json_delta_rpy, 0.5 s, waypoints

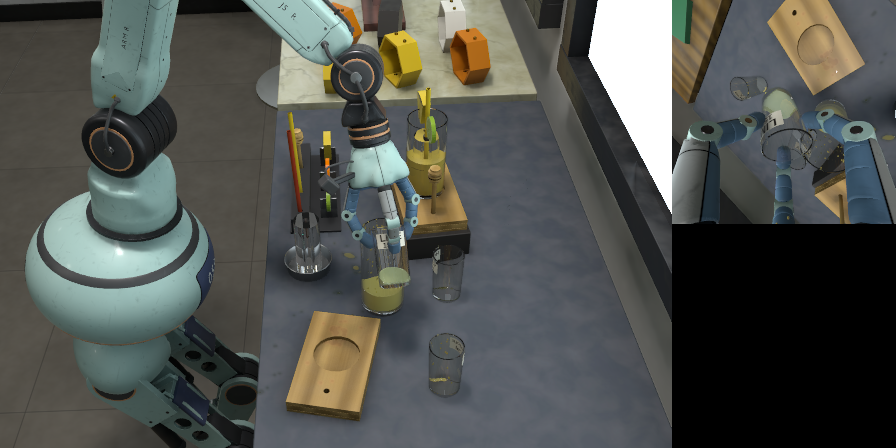R 383 -222 189, 15 -35 -92, -13 92 -37, 45, tips 0 -31 146, 27 15 145, -26 15 145. Base. Camera 306 -1176 997, 0 78 -63, 100 -3 -4

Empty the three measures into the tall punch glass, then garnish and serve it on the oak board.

{"arm": {"position": {"x": -2.2, "y": 14.9, "z": -0.1}, "rotation": {"roll": -19.6, "pitch": -2.3, "yaw": 0.5}, "grip": 0.21, "thumb": {"thumb_x": 0.0, "thumb_y": 20.0, "thumb_z": -7.8}, "index": {"index_x": -23.8, "index_y": -14.2, "index_z": -12.0}, "middle": {"middle_x": 22.7, "middle_y": -12.9, "middle_z": -10.5}}, "base": {"forward": -0.1, "left": -0.1, "turn_left": 0.0}}
